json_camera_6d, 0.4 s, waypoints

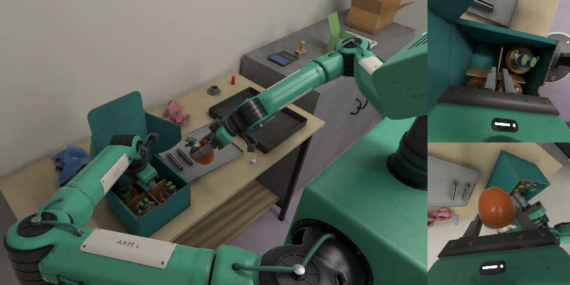R -46 20 1025, -77 52 38, -13 46 -88, 75. L -204 131 1026, 16 57 81, 71 50 -49, 14. Base. Camera 906, 4 -74 -68
{"right": {"position": [-0.046, 0.020, 1.025], "rotation": [0.631, 0.721, 0.285, -0.128, 0.459, -0.879], "gripper": 0.075}, "left": {"position": [-0.204, 0.131, 1.026], "rotation": [0.683, -0.655, 0.322, 0.712, 0.501, -0.491], "gripper": 0.014}, "base": [0.000, 0.000, 0.000]}

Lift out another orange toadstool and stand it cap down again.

{"right": {"position": [-0.046, 0.020, 1.025], "rotation": [0.631, 0.722, 0.285, -0.128, 0.459, -0.879], "gripper": 0.073}, "left": {"position": [-0.181, 0.096, 0.980], "rotation": [0.489, -0.766, 0.418, 0.854, 0.322, -0.409], "gripper": 0.014}, "base": [0.000, 0.000, 0.000]}
